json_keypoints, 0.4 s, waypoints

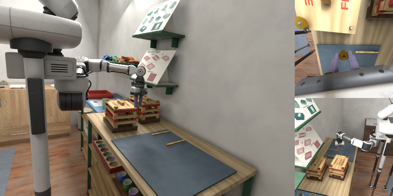R 661 139 206, 0 0 -100, 97 24 0, 27. Base. Camera 116 -753 490, 55 80 -21, 83 -55 9
{"arm": {"points": [661.2, 139.5, 326.0, 638.2, 133.5, 206.1, 683.9, 144.6, 206.0]}, "base": [0.0, 0.0, 0.000]}

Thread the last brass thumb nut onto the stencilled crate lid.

{"arm": {"points": [679.9, 209.7, 334.6, 665.0, 197.1, 214.7, 694.1, 221.0, 214.5]}, "base": [-0.5, 0.1, 0.000]}
